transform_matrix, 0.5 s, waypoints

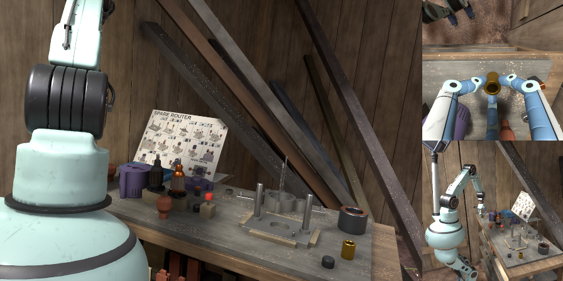R 409 217 53, 0 0 -100, 74 67 0, 24, tips 0 -20 145, 17 10 145, -17 9 145. Base. Camera -543 -317 422, 97 13 -18, 15 -98 9
matrix: -0.668 0.744 0.001 0.409 0.744 0.668 -0.001 0.217 -0.001 0.000 -1.000 0.053; gripper: 0.024; thumb: 0.000 -0.020 0.145; index: 0.017 0.010 0.145; middle: -0.017 0.009 0.145
base: 0.000 0.000 0.000

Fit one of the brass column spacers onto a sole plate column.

matrix: -0.662 0.750 0.004 0.408 0.750 0.662 0.000 0.210 -0.002 0.003 -1.000 0.144; gripper: 0.009; thumb: 0.000 -0.009 0.140; index: 0.002 0.001 0.137; middle: -0.002 0.001 0.138
